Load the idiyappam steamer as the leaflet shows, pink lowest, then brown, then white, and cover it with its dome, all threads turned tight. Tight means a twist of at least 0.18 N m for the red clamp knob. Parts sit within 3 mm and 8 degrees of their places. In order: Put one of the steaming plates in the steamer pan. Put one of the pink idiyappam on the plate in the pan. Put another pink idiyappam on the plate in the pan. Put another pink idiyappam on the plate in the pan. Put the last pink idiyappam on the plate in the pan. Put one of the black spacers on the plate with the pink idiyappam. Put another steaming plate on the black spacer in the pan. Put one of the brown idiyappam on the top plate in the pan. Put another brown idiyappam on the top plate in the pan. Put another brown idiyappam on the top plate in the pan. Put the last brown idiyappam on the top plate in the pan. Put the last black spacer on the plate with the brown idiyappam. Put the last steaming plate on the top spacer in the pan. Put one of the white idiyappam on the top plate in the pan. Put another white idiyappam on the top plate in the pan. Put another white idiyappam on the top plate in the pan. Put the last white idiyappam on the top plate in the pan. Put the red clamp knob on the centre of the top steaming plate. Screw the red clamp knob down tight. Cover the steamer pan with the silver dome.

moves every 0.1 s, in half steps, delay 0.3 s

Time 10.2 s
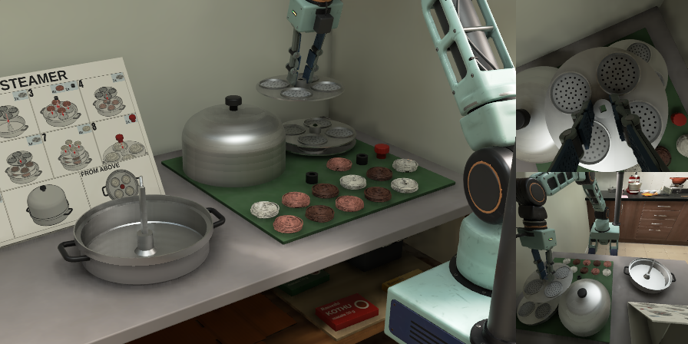C523 R522605639486595529590500545027e564531536

R452498404499502499500
R450500405499504499500
R450502405
R453502405
R453502405499502501500
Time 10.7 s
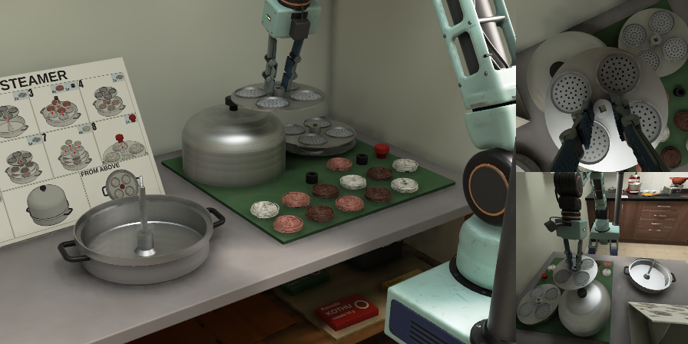C523 R507603611487595529590499543027e563521518

R452504404
R452506407499502499500
R452508407499502499500
R452508407
R453508405499502501500
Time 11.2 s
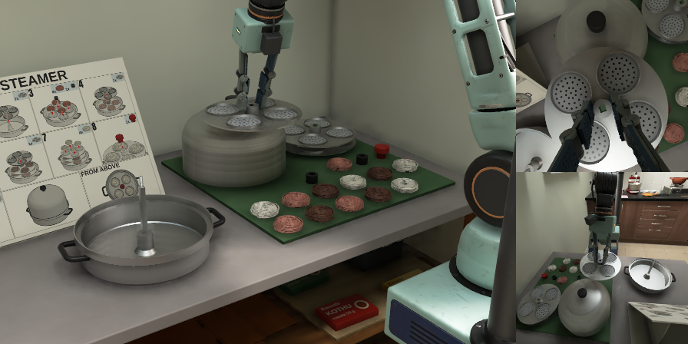C523 R494604585487595529592500540027e563516505

R455508406
R461506420499502499500
R468504440499502499500
R481504467
R494502489
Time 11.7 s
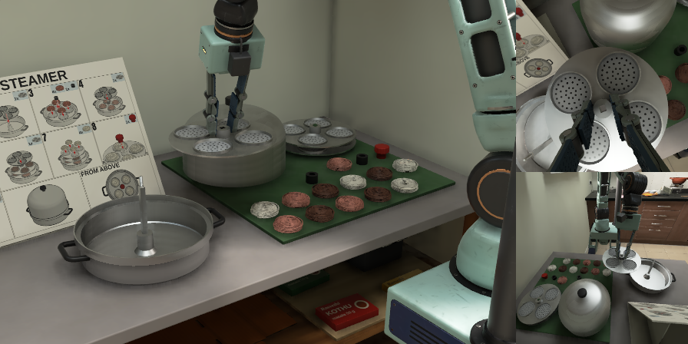C523 R481606560488595529592500538027e562514497

hold
hold
R485498490
R467498476
R447500461501500501500
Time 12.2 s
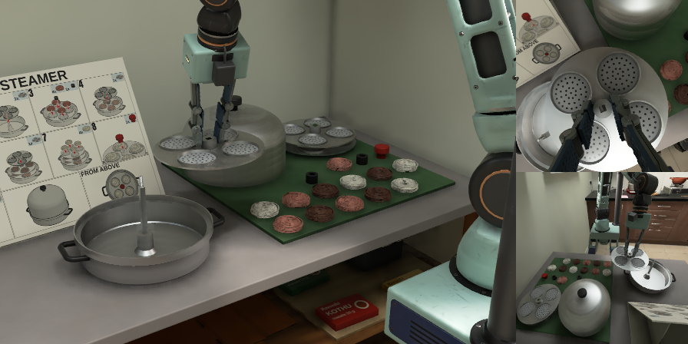C523 R476607552489595529593500537027e560515496

R432500450
R424500444
R426502445500500503500
R432504450
R442506460
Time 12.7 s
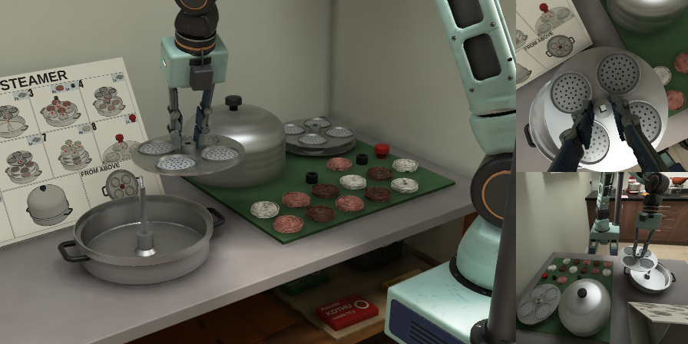C523 R465607544488595529593500537027e553517496

R464514474
R484522488
hold
R500504500
hold
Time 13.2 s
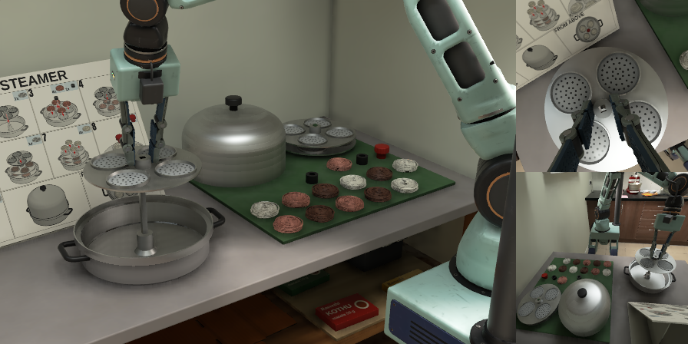C523 R449609533488595530593500537027e542523495

hold
R500502500
R500506500
R500510500
R500510500
R501510499
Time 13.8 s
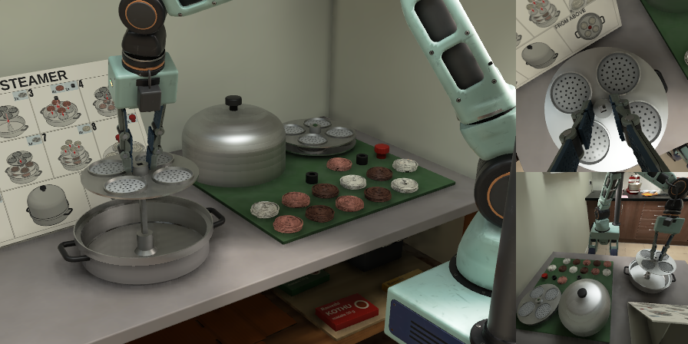C523 R448611532487595530593501537027e541523495

R503510500
R500510500
R500510500
R500508500
hold
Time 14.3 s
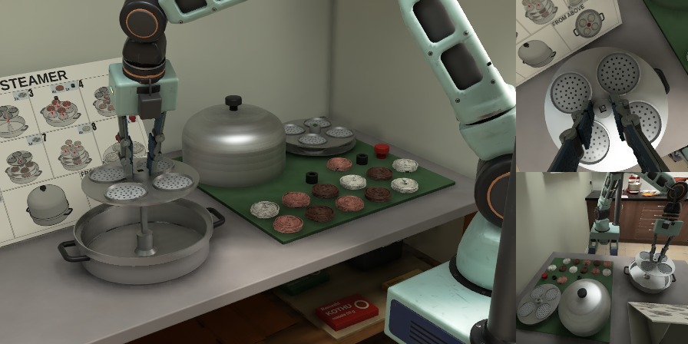C523 R449614532487595530593501537027e540523495

hold
hold
R500504500
R500512500
R500526500
R500538500
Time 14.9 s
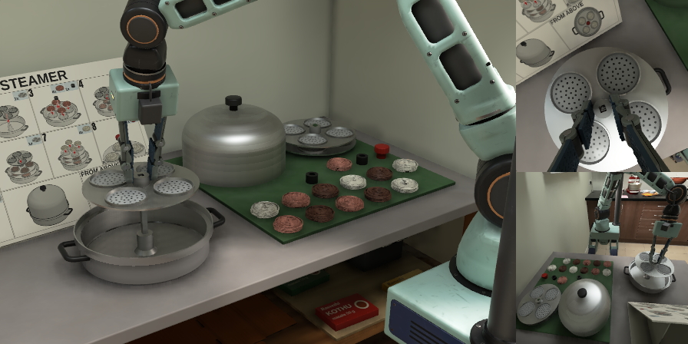C523 R449616532487595530593501537027e540524495

R500550500e487510512
R500556500e484514512
R500558500
R500552500
R501540499
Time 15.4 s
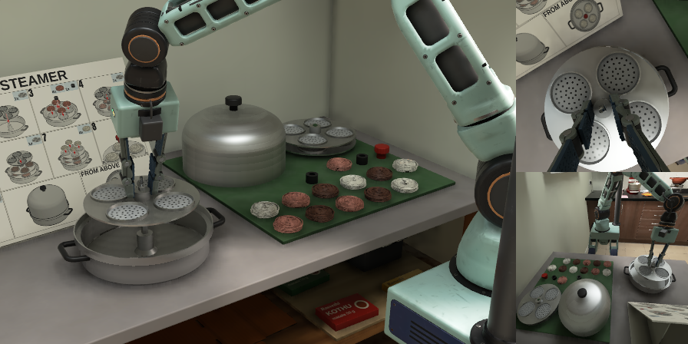C523 R448624532487595530593501537027e537525497

R501526499
R501516499
R500512500
hold
hold
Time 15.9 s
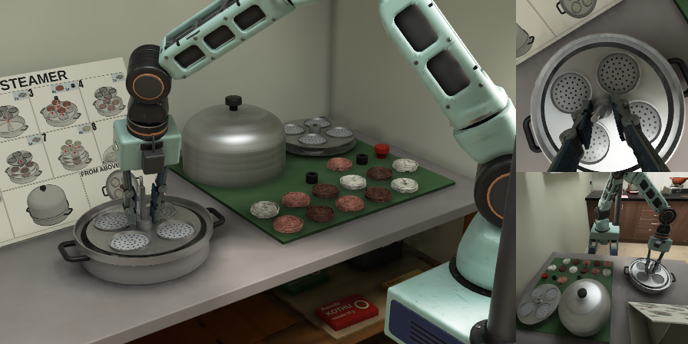C523 R449637532487595530593501537027e533529498

hold
R500500500500500500515
hold
hold
hold
hold
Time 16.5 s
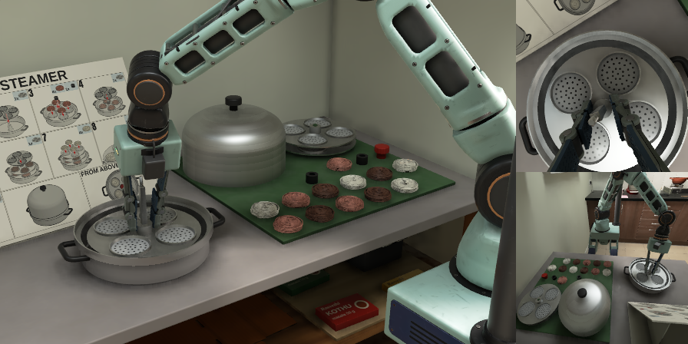C523 R448638532487595530593501537027e533529498

hold
R500474500
R500442500
R500414500
R504402501499500499530
R519402506499504499500
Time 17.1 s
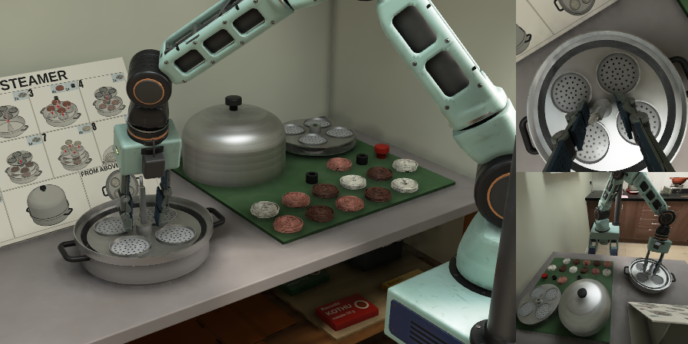C523 R449638532487595530593501537042e533528498

R539416513496508499500
R566454522491514498500
R591492530489520498500
R601520534487522497500
R600532532486522498500
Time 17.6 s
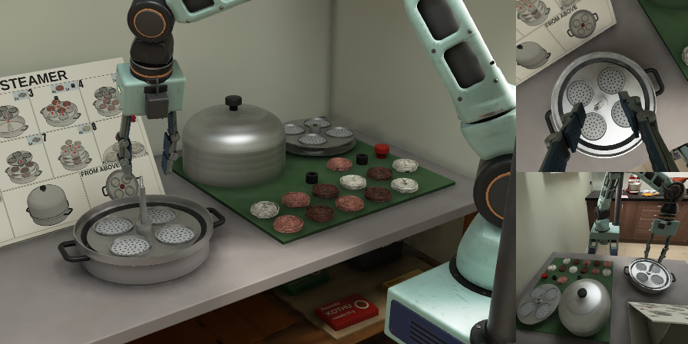C523 R453612534488595528594501535061e544522496

R597542530486522498500
R595546528487524497500
R595548531486524495500
R594546530486522495500
R594546530487522497500
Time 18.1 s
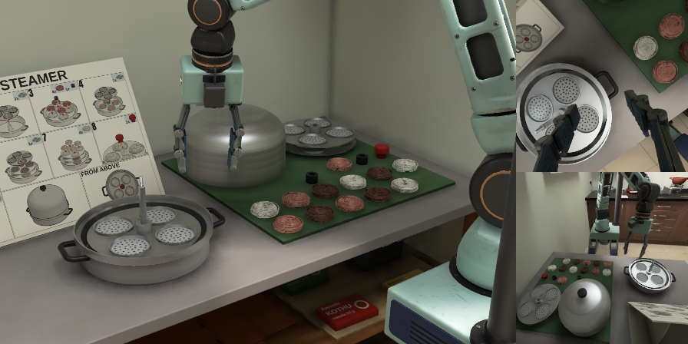C523 R479617542493598519599504516072e558515496

R591546527486524498500
R579540525486524498500
R562532518487522497500
R535518509
R510504504499504499500
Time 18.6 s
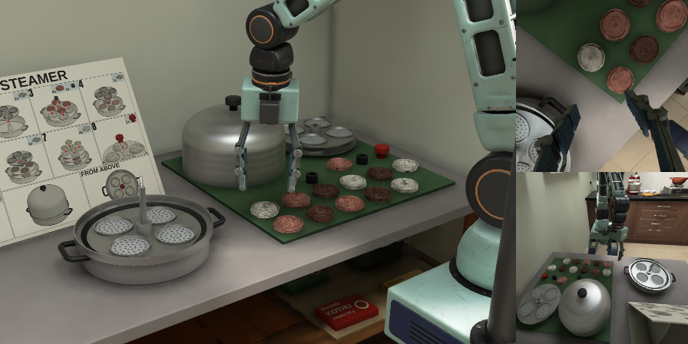C523 R504630549498600506600502493072e565514499

hold
hold
R496530502
R492558503499500499500
R495562503
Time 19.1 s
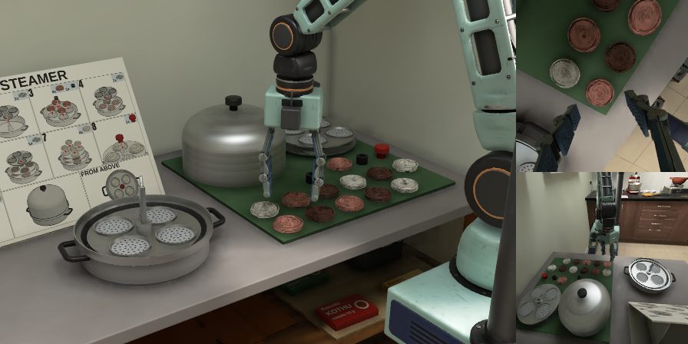C523 R513634552500600500599500483072e565514501

R499546501
R500532500
R499520501
R500510500
hold
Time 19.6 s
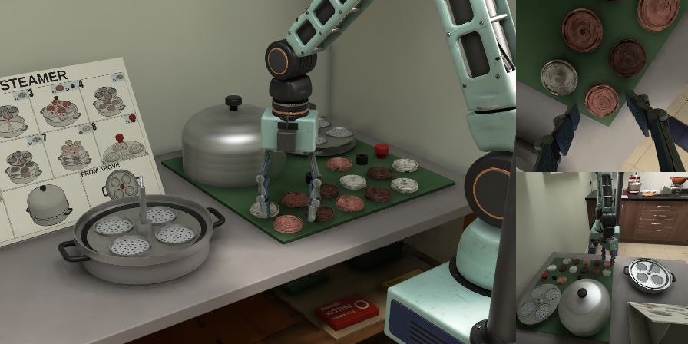C523 R512645552501600499599499483072e559518507

hold
R500500500500500500479
hold
hold
hold
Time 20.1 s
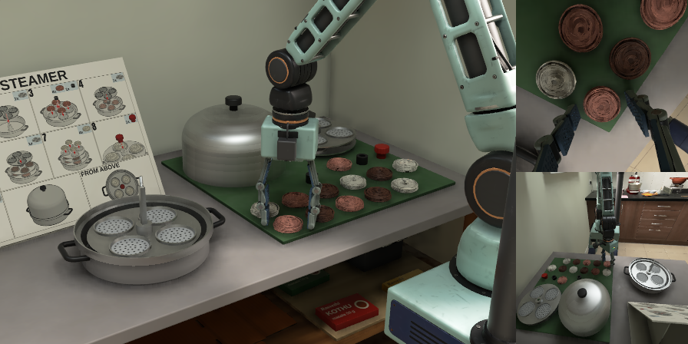C523 R512648552500600500599500483072e558519508

hold
hold
hold
hold
R499474499
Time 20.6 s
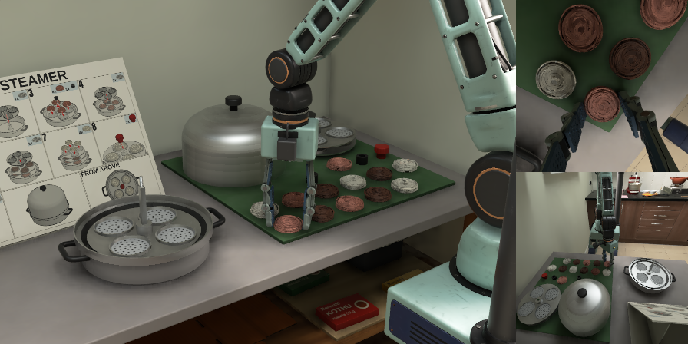C523 R512648552500600500599500483054e558519508

R493446496
R474428487
R450426475
R430436465
R420446458
R415452457
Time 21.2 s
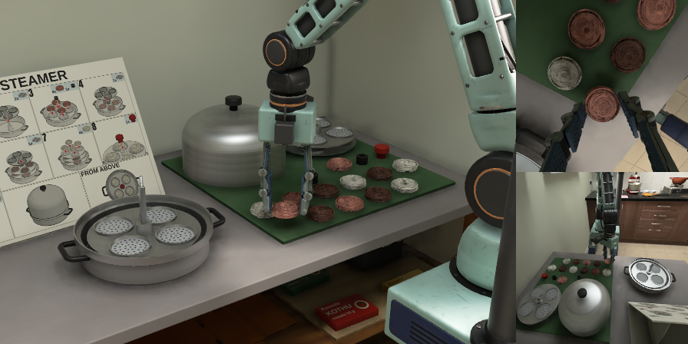C523 R509638551500600500599500483053e561516504

R415452457
R417452455
R417452458499502501500
R415454457
R414462456
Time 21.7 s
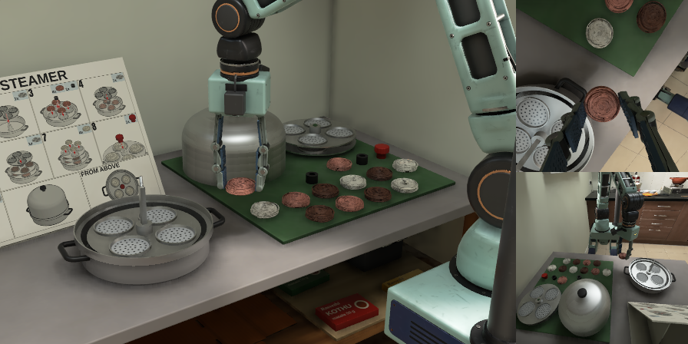C523 R488623541501600500599499483053e557517500

R408472453
R406482452
R408496453
R412514454
R436552467501502501500
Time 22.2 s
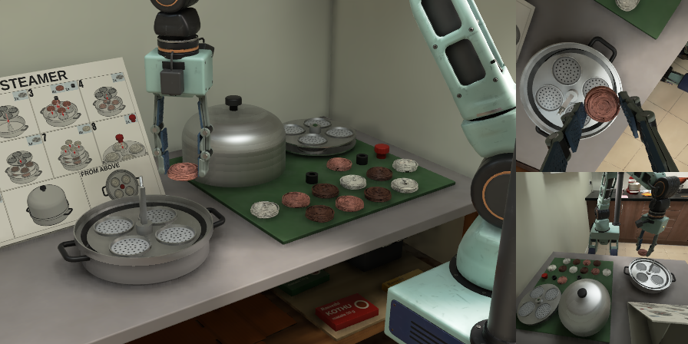C523 R464611529501600500598499482053e544522500

R463580481
R484584494
R496568499
R501538501499500501500
hold
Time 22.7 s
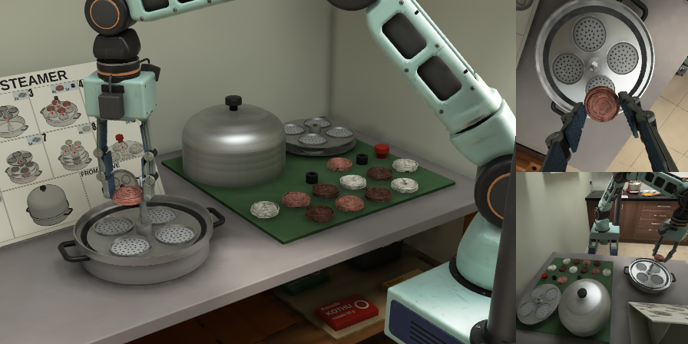C523 R445620519501600500598499481053e528533499

hold
hold
R500522500
R500544500
R500544500
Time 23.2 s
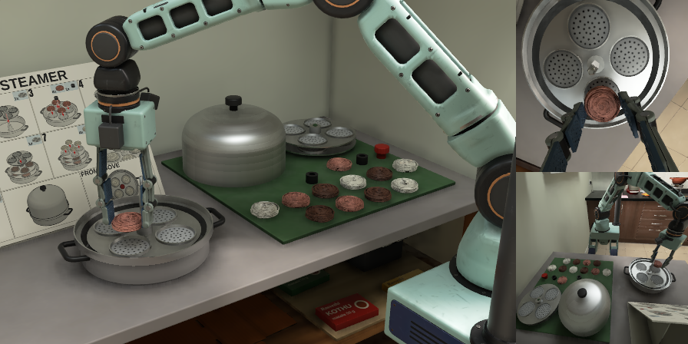C523 R444629519500600500598500481053e526535500

R500528500
R500516500
R500512500
hold
R500502500500500500515
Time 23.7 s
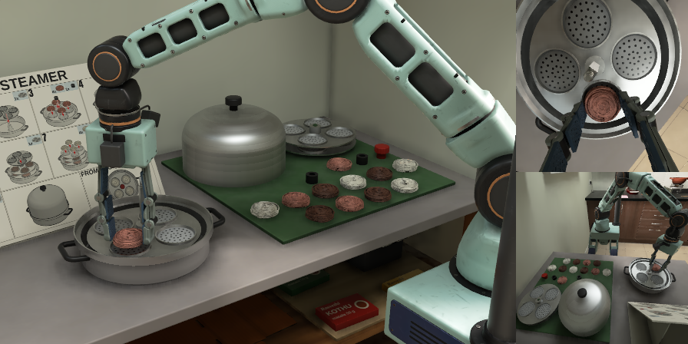C523 R444638519500600500598500481053e524537501

hold
hold
hold
hold
hold
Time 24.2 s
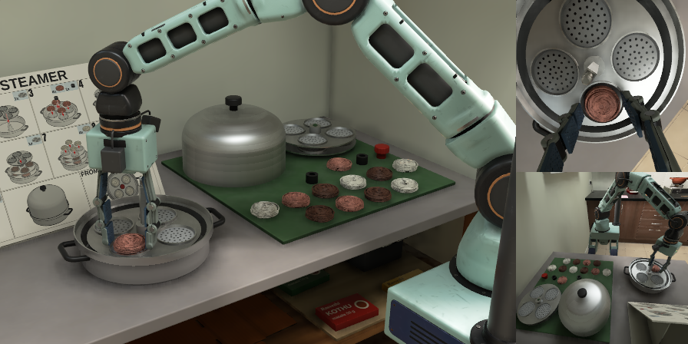C523 R444639519500600500598500481067e524537501

R500472500
R500442500
R501416501
R504404504500500500504
R522404517
R542418534
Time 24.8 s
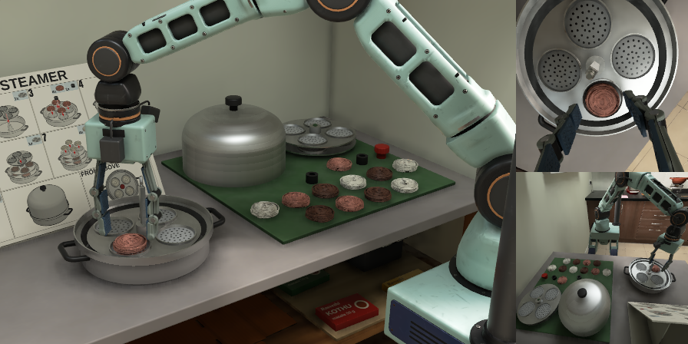C523 R444633519500600500598500481068e525536500

R561450554
R576484565
R582504570
R582510570
R582518570
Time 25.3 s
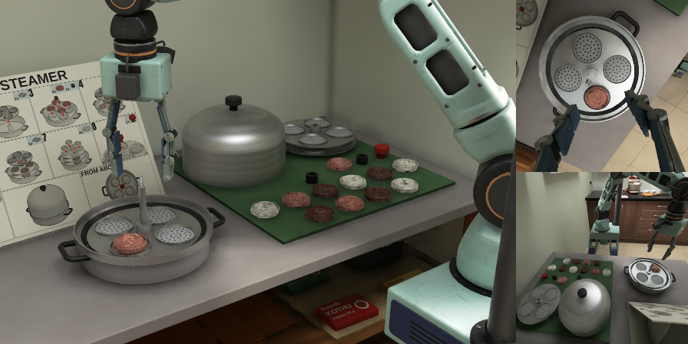C523 R453611526500600500598500481072e536527500

R579526568
R578532566
R578534566
R579536565
R578536566
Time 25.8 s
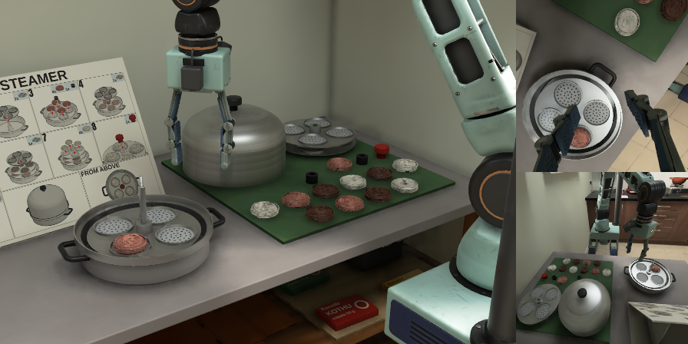C523 R475615544500600499598500481072e549521504

R579536568
R578536566
R576536565e522502530
R576536565
R566530556
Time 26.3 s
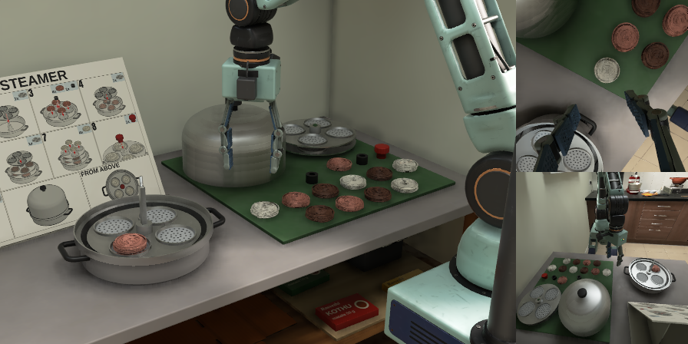C523 R497625562500600499598500481072e556519508

R552524541
R528512522
R509502508
R500498500503500500500
R500500500
